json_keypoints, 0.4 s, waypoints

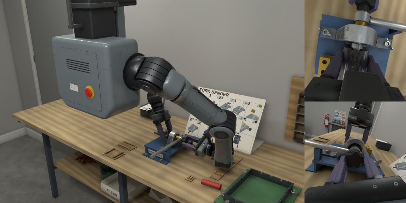R 466 -77 85, -1 100 1, 91 0 42, 41. L 462 57 90, 0 -38 -92, -100 0 0, 59. Base. Camera -702 -908 818, 70 63 -34, 67 -75 -3
{"right": {"points": [466.3, -196.6, 84.6, 437.9, -76.7, 72.4, 493.1, -76.4, 98.1]}, "left": {"points": [461.9, 102.2, 200.7, 422.7, 56.4, 89.7, 501.8, 56.7, 89.8]}, "base": [0.0, 0.0, 0.000]}

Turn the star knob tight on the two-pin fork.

{"right": {"points": [465.6, -196.2, 83.9, 443.3, -76.2, 97.6, 488.2, -76.1, 71.7]}, "left": {"points": [462.4, 101.9, 203.7, 429.0, 57.0, 92.3, 496.4, 57.2, 92.4]}, "base": [-0.4, -0.1, 0.000]}
